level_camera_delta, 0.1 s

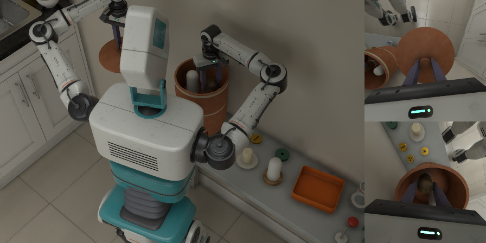R 70 1332 1314, 1 100 0, -95 1 -31, 49. L -272 1214 1430, 0 100 0, -92 0 40, 37. Base. Camera 1596, -3 76 65, 100 3 0

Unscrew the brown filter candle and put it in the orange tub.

R500481499500500500490 L500497499500500500463 B500500500
